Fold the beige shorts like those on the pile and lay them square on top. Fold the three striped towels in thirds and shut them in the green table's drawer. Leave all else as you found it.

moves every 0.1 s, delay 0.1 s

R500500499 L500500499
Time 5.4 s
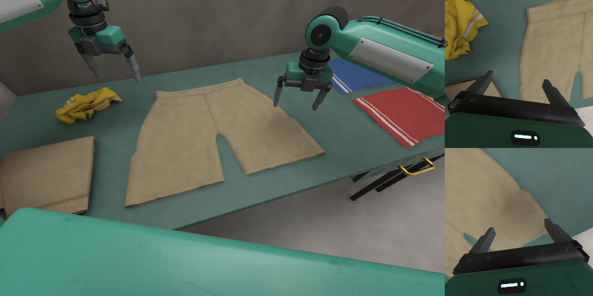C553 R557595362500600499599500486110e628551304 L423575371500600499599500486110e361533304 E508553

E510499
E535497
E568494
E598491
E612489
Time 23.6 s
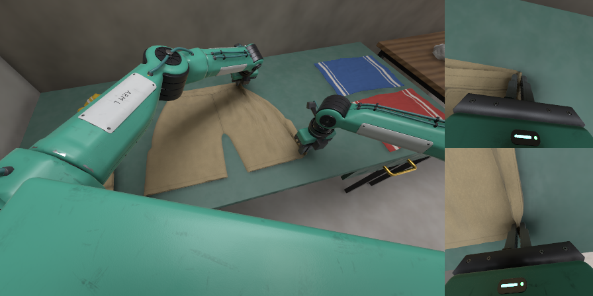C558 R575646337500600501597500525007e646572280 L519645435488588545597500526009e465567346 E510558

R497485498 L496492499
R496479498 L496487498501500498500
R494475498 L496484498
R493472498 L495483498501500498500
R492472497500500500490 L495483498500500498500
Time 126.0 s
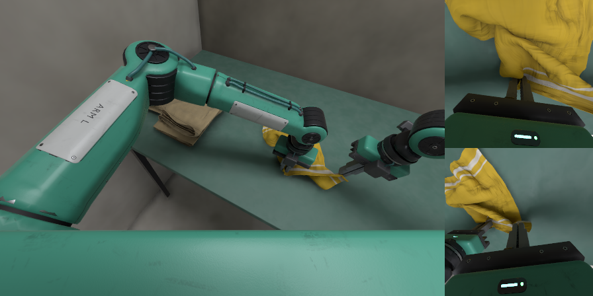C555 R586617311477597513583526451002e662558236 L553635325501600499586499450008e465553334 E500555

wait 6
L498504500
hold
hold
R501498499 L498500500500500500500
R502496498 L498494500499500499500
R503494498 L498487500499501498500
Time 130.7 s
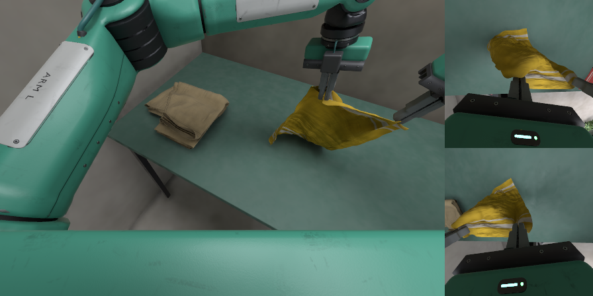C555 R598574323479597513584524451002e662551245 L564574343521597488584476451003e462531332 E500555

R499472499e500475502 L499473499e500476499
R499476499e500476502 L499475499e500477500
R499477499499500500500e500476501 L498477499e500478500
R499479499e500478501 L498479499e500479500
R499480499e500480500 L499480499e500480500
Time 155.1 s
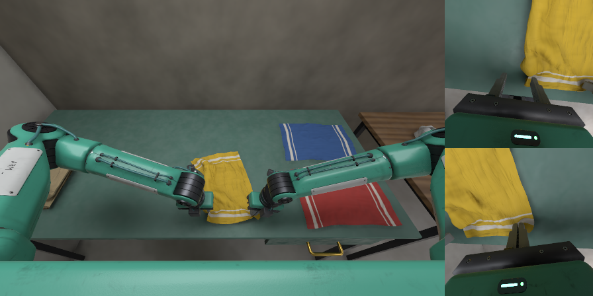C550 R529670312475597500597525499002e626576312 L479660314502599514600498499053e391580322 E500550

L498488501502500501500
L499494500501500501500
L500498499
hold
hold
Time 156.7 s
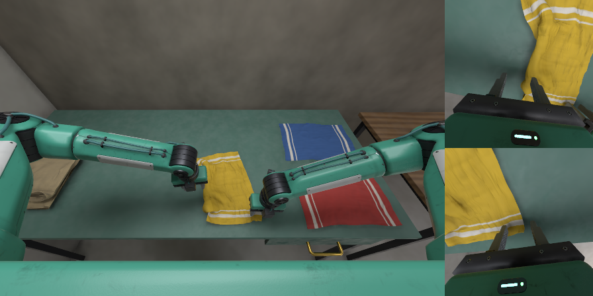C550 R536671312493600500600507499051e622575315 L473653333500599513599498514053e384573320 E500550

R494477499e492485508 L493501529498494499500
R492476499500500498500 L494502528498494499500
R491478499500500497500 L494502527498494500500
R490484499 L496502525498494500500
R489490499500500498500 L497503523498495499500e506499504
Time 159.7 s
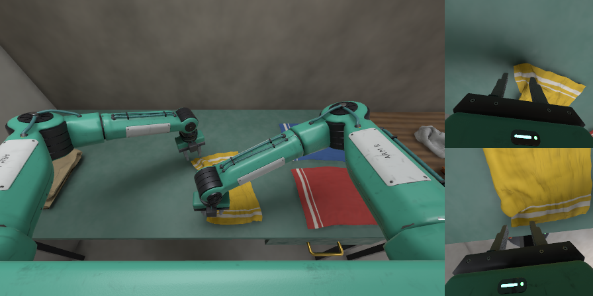C550 R492661309500600500600500504048e576576334 L467661373500600500591500541047e394576324 E500550

R499503498 L501503500500501500500
R498506497500501500500 L501506500500502500500
R498509497500502500500 L501509501500504500500
R497512497500502500500 L500511502500506500500
R497514497500503500500 L500513502500506500500e506504502
R498515497 L500514502500506500500e507505502
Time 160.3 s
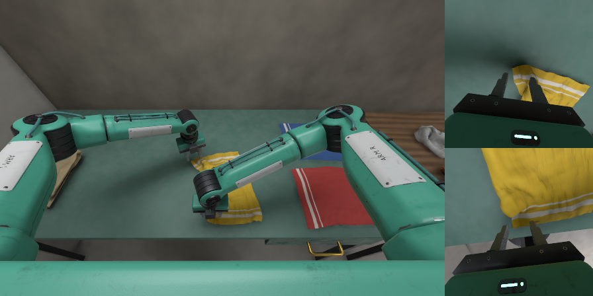C550 R490665308500600500600500502048e575579333 L467665374500600500593500536047e395578324 E500550

R499515497501502500500 L501514501500504500500e506506501
R500515497 L501515500500502500500
R500514497500500500500 L500515499
R500513499 L500513499
R500510499 L500510500
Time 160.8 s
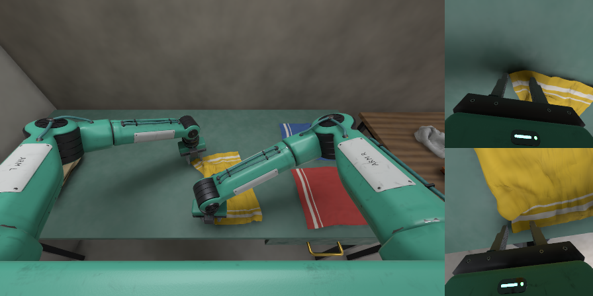C550 R490672307500600500600500499048e573585332 L467673375500600500595500530047e398582325 E500550

R501507499 L501507500501500500497
R501504499 L501503499501500500496
L500501499500500500500
L500501499500500500503
hold
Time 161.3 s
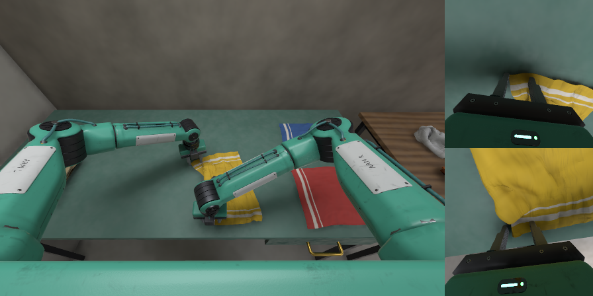C550 R490676307500600500600500499048e573587332 L467675375500600500595500530043e399584325 E500550

hold
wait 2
R500501499500500500491 L500502499500500500492
R500502499500500500483 L500503499500500500490
L500503499500500500492
hold
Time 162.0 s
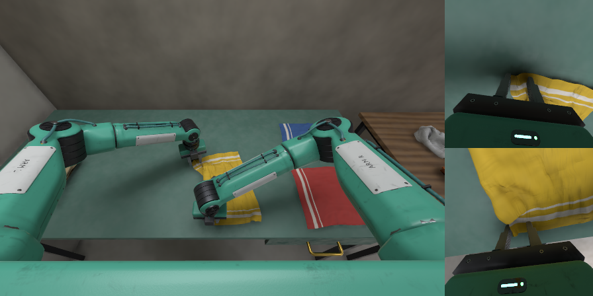C550 R490676307500600500600500499031e573587332 L467675375500600501595500530036e399584325 E500550

hold
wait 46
R500502500500500500493 L500503499499500500492
hold
R500502500500500501497
hold
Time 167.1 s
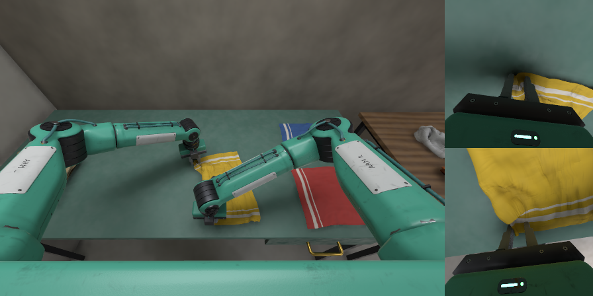C550 R490676307500600500600500499024e572587332 L467675375500600500595500530023e399584325 E500550

hold
hold
R500502499500500500495 L500503499500500501492
hold
R500502499501500500497 L500503499500500500500
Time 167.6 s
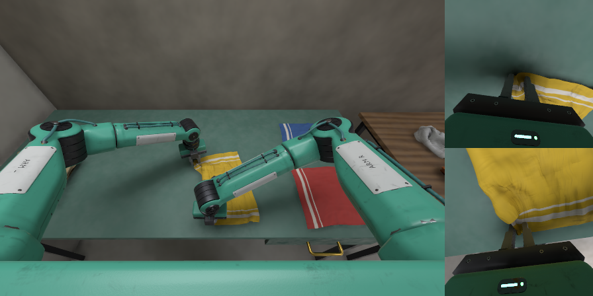C550 R490676307500600500600500499016e573587332 L467675375500600500595500530022e399584325 E500550

hold
R500502500500500500493 L499503498500500500492
R500502500500500500493 L499503499500500500492
L500503499500500500495
hold
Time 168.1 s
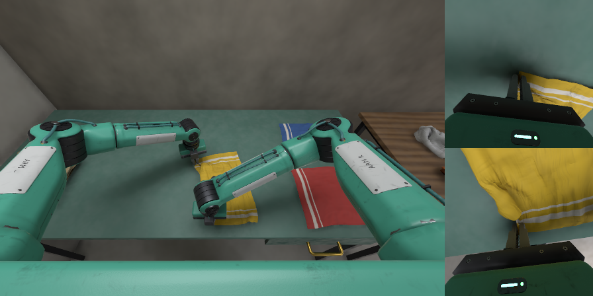C550 R490676307500600500600500499004e572587332 L467675375500600500595500530006e399584325 E500550

hold
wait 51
R500499499 L500500499
R500496499 L500496500500502500500
R499491499e500491503 L501491502500503500500
R499486499 L502486504500504500500
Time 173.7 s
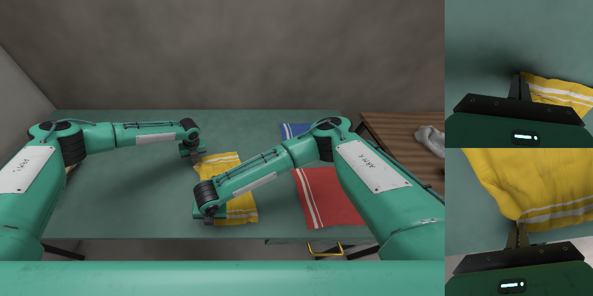C550 R490674307500600500600500499003e573587332 L467674375500600500596500528002e399583324 E500550

R498484498 L503484505500505501500
R498483499 L503483506500505501500
R497482499 L504482507500505500500e504488505
R496483499 L504482507500505500500
R495484499 L504483508500504500500
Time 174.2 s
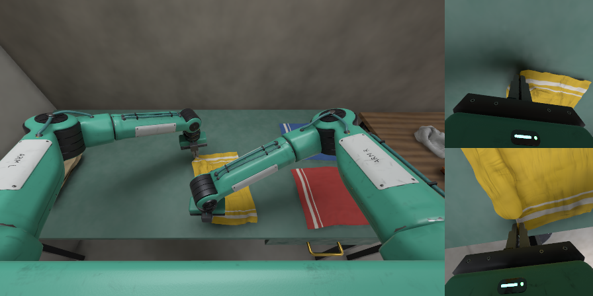C550 R488665307500600500600500499003e572581333 L469665379500600500598500520002e399579326 E500550

R495484499 L504483509500504500500
R494484498 L505484510500504500500
R494485498 L506484510501504500500
R494487499e495489503 L505486509501503500500
R494489499 L504489508500503500500
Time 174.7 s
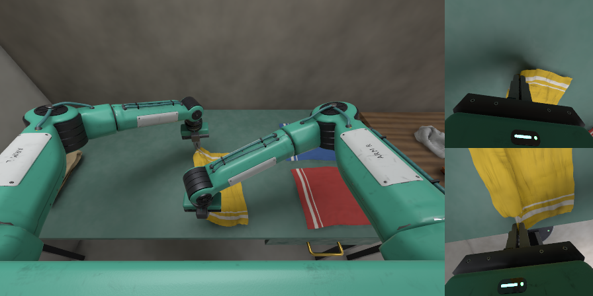C550 R485656306500600500600500499003e570577334 L471656384500600500599500513002e402574328 E500550

R495492499 L503493506
R497495499 L503495504500502500500
R499498499 L502497502
hold
hold
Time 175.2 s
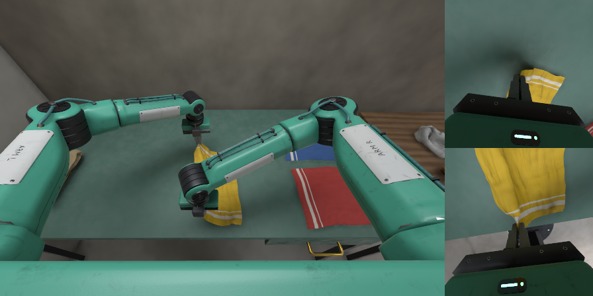C550 R483653306500600500600500499003e568574335 L472653387500600500600500509002e405573329 E500550

hold
R497502500 L498502500
R494504500 L496503501
R489506500 L494506503500501500500
R486508501 L492508505500502500500
R484510501 L491510505500502500500
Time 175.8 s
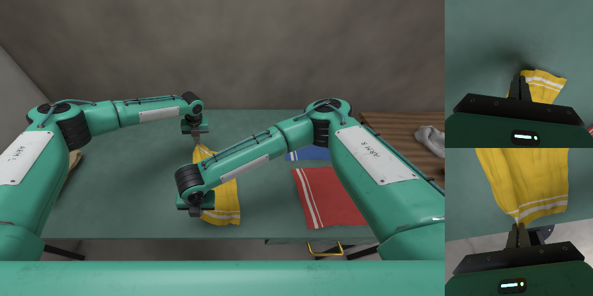C550 R480655307500600500600500499003e565575335 L470655388500600500600500508002e404573329 E500550

R483512501 L490512505501503500500
R483513501 L490513505501503500500
R483514502 L490513505
R484515502 L491514504500502501500e503504500
R485516502 L491516504500503501500
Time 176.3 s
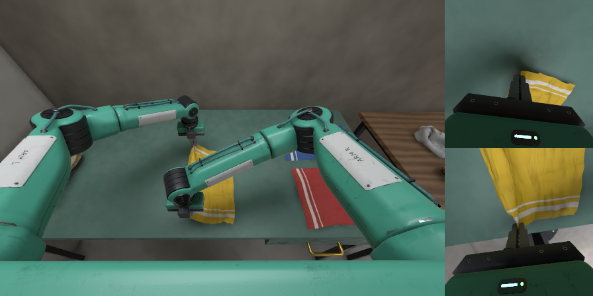C550 R471662308500600500600500499003e557580334 L465661391500600500600500505002e404577328 E500550

R486516502 L492516504
R487517501 L493517503500502500500
R489516501e489508496 L494515502501502500500
R491514501e490505497 L496514501501502500500
R493510501 L497510501
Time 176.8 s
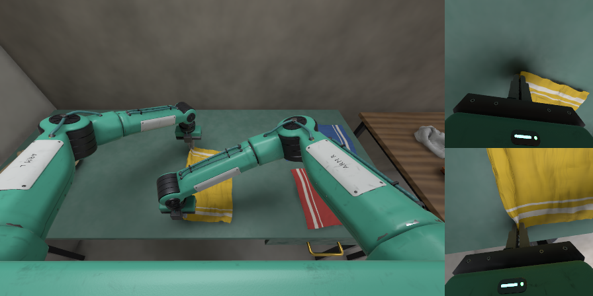C550 R464670310500600501600500499003e549586331 L461670393500600500600500500002e405581328 E500550

R496508500 L498507501500501500500
L499503500
R500501499
R500500499
hold
R500501499499500500507 L500500499500500500510
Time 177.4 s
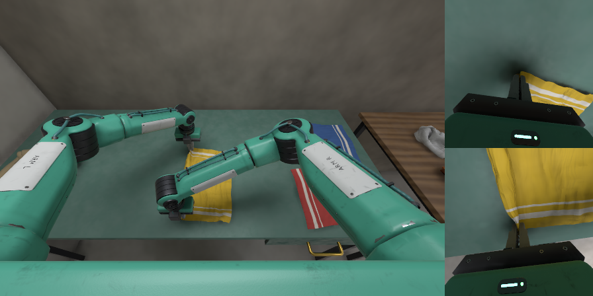C550 R462673310500600501600500499003e547587331 L460673394500600500600500499002e406583328 E500550

R497500499 L498500499500500500508
R494500499500501500522 L494500499500500500522
R491499499 L491499499
R489499499500500500519 L489498499500500500540
R491497499 L491497499
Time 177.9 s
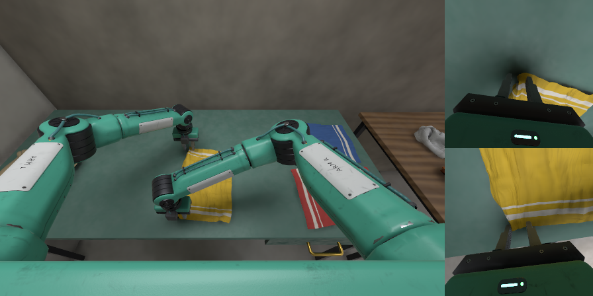C550 R459672310500600500600500499042e545588330 L457672394500600500600500499042e404583327 E500550

R495496500 L494496499
R499491501 L498492499
R503487502 L500487500
R506481503 L501480500e497488502
R508477504 L502476499e495485501
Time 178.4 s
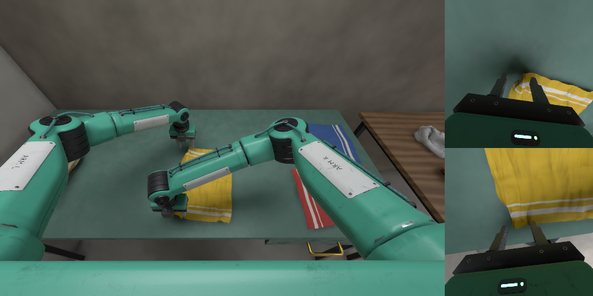C550 R458668311500600500600500499050e544586330 L455668394500600500600500499050e401581326 E500550

R510475505 L503474498e495485501
R511475505 L503475498e496487501
R510480504 L503480499
R508486502 L502486499
R505493500 L501493499
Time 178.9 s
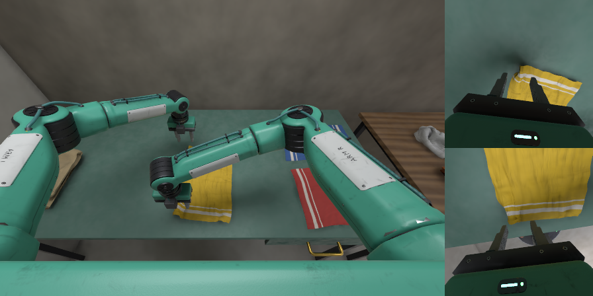C550 R462656313500600500600500499050e550579333 L456656394500600500600500499050e398573327 E500550

R502498500
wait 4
L501500499
hold
hold
hold
R505500502501499500500 L501500499500501500500
R511499506501497500500e512493503 L501500499500503500500
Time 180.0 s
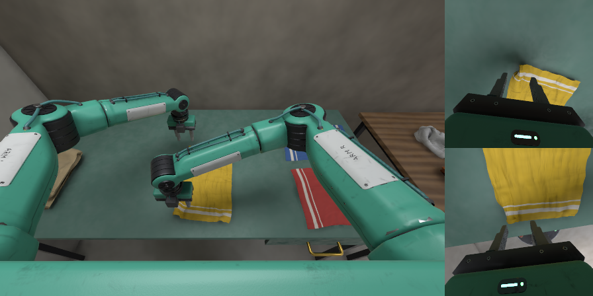C550 R463655314500600500600500499050e551578334 L456655394500600500600500499050e398573327 E500550

R519499511500495501500e518493503 L501500500500506500500
R524499515500494500500e526494503 L501500500501507500497
R529499519500493500500e528494502 L502501500501508500500
R531499522500491500497e531490502 L502501499500510500500
R531499524500491500500e531490501 L501502499500510500500
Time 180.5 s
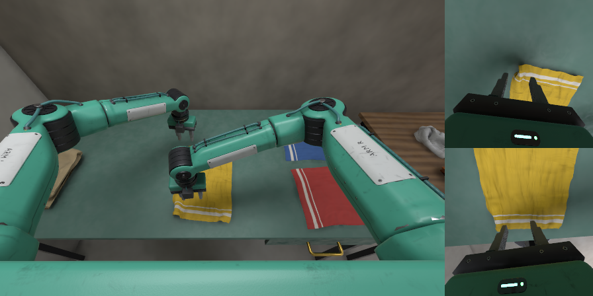C550 R475654322500600500600500510050e562574335 L457655394500600500599500487047e398573327 E500550

R530499525500491499500 L501502500500510500500
R526499525500491500500 L501502499500510501500
R525499526500491500500 L502502499500510501500
R524500527500491500500 L502503499500510500500
R522500528500491499497 L501503499500511500497
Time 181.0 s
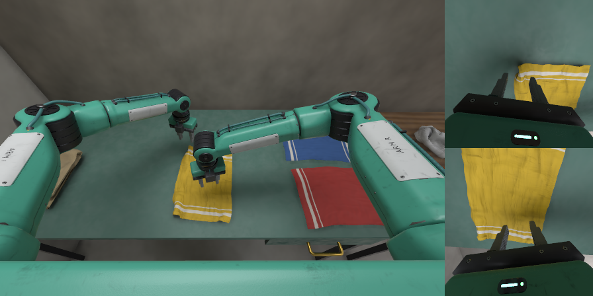C550 R489653336499600500596501527047e577570335 L457656394500600500595500469047e399573327 E500550

R519501528500492499500 L501503499500511500500
R517501528501492500500 L502503499500510500500
R516502529501492500500e508495499 L502504499500510500500
R515503530500491500500 L502504499500510500500e503499501
R514505531500492500500 L501504499500510500500
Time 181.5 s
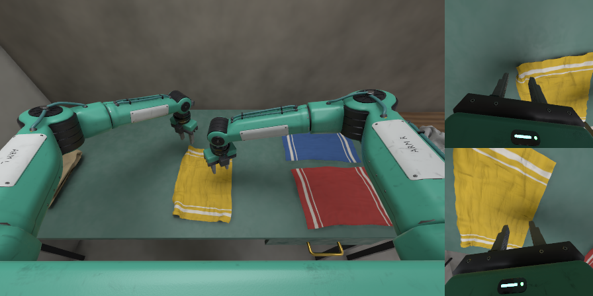C550 R498653352500600500591500542044e584568334 L458657394500600500587500450044e400574327 E500550

R514507532500492500497 L501504500500510500496
R513509533500492500500 L501506499500511500500
R512510534501491500500 L501506499500511500495
R510511533501492500500 L501506499500510500500
R509511533500492500500 L501506499501510500500
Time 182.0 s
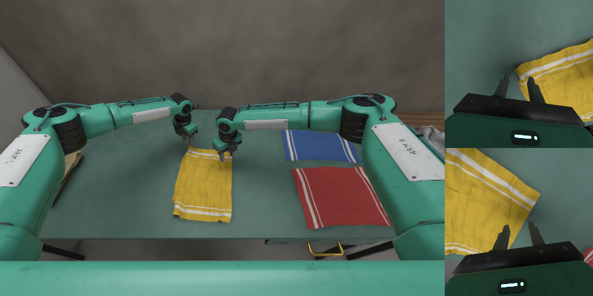C550 R505658370499600500583500556041e585570333 L459660394500600500576500434039e401575328 E500550

R507511530500493499500e485507502 L501506499501509500500
R505510527501494499497e485504502 L501505498500508500500
R503507519501496500500 L501504498500505500500
R503505512500497500500 L501503499500503500500
R501502506 L501501499500502500500
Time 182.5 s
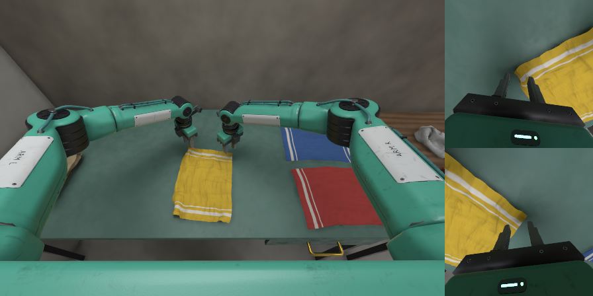C550 R508663384500600500577500564038e579574334 L459663394500600500566500425039e402577327 E500550

hold
R500500499501500500500
hold
hold
R500503499 L500503499
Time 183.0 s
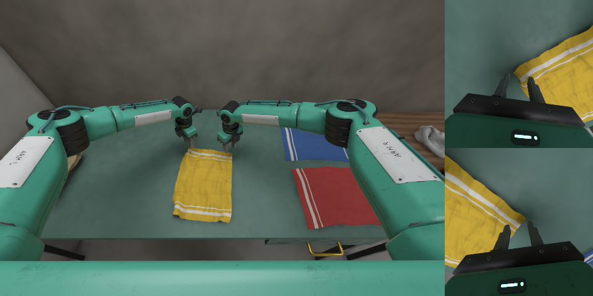C550 R508663385500600500576500565038e578575334 L459663394500600500565500424039e402577328 E500550

R500507499 L500507499
R500511499 L501511499
R500514499 L501513499
R500515498 L500514499
R500515498 L500515498
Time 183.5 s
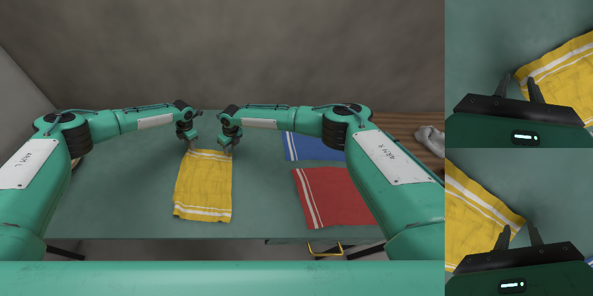C550 R508668385500600500576500565038e577577333 L459668394500600500565500424039e403579327 E500550

R500515498 L500515498
R500515498 L501514499e507505501
R500511499 L501511499
R500507499 L500507499
R500504499 L500504498
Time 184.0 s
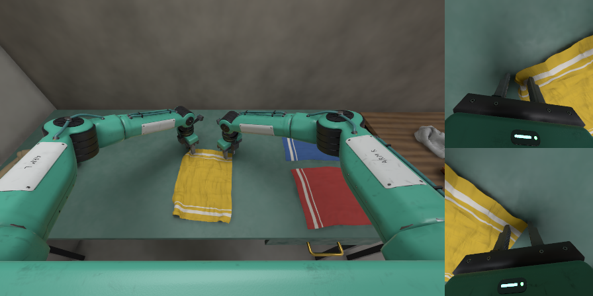C550 R508675385500600500576500565038e575582332 L459675393500600500565500424039e406583327 E500550

hold
hold
L500501499
R500501499500500500494 L500501499500500500492
L501502499
R499502498500500500490 L501502498500500501490
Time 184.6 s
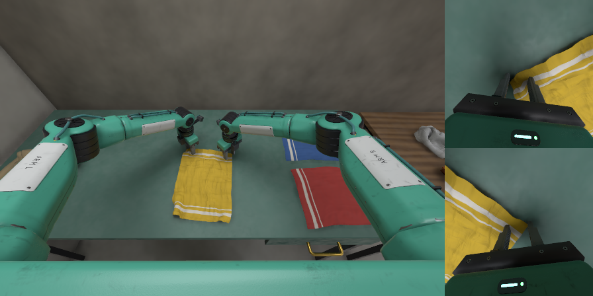C550 R508676385500600500576500565033e575583333 L459676393500600500565500424036e406583327 E500550

R499502498 L501502498
R499502498500500500493 L501503498500500500490
R498502498 L501503497
R499502498500500500492 L500502497500500500492
R499502497500500500492 L501502497500500500492
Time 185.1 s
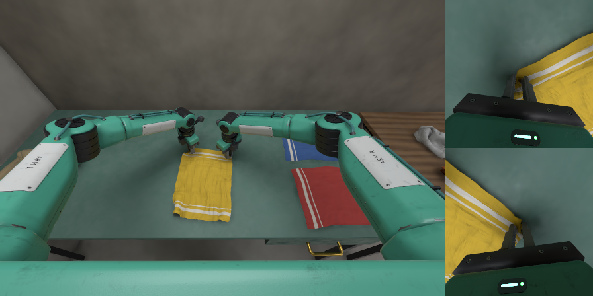C550 R507676385500600500576500565016e575583333 L460676393500600500565500424016e406584328 E500550

R500502498500500500495 L500502498501500501495
R499502498 L501502498
L500502498
R500502498
hold
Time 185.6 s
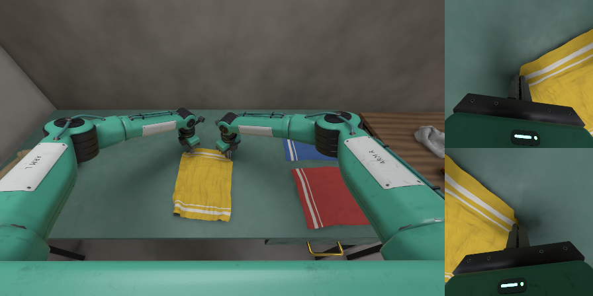C550 R506676384500600500576500565003e575583333 L461676392500600501565501424003e406583327 E500550

hold
R500498497501500500500 L500499498501500500500
R500494496502500500500 L500495496502500500500
R500489496504500500500e507488502 L500489495504500500500
R500485494506500500500 L500485493505500500500
R499482492507500500500 L499482491506500500500
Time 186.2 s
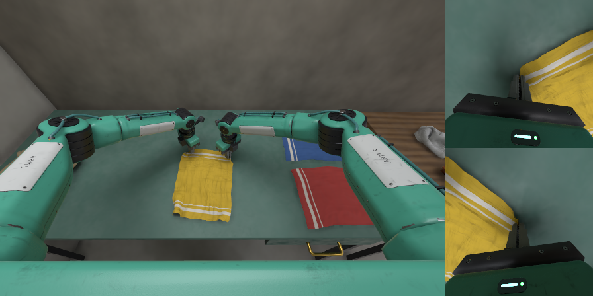C550 R506673383500600503576498565003e577580333 L461673391500600504565503424003e403582326 E500550

R500482490507500500500 L500482490507500500500
R499482488507500500500 L500483487507500500500
R499484486507500500500 L499484485507500500500
R499485484507500500500 L499485483507500499500e481487493
R499487483507500500500e508488500 L499487482507500499500
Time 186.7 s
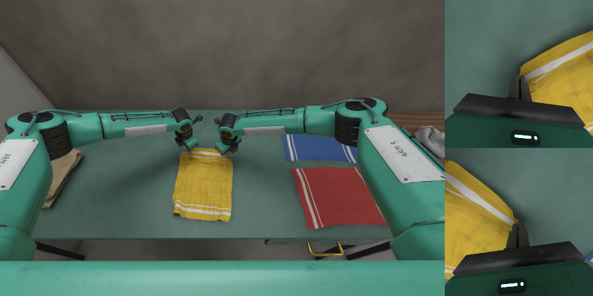C550 R506664377500599517576490564003e584572333 L460664385500599516565513425003e392576324 E500550

R499489482508500500500e507488500 L499489481507500500500
R498491481507500500500e505490500 L498492479507500500500
R499493480507500499500 L498493479507500500500
R499494480507500499500 L499494479507500500500
R499496479507501500500 L499496478507500500500
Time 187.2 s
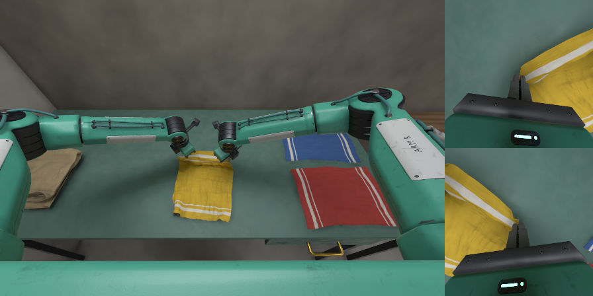C550 R505658368500596529576481562003e588567333 L460658375501596529565522427003e383571319 E500550

R498498479507501500500 L499499478507500500500
R498501479507500500500 L498501478507500500500
R498503479507500500500 L499503477507500500500
R499504479507500500500e497506500 L498504478507500500500
R499505480508500500500e493505501 L499505479507500500500
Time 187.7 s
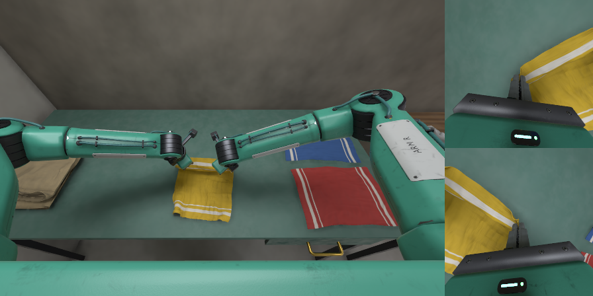C550 R505657357500591542576473559003e589568333 L459658364500591542565531431003e377573314 E500550

R499507481508500500500e494510500 L499508480507500500500
R499509481508500500500e493512500 L499510480508500500500
R499512482507500500500e491516499 L499512481508500500500
R498514484508500499500e490519499 L499514482508500500500
R499516485508500499500e489518499 L499515485508500500500
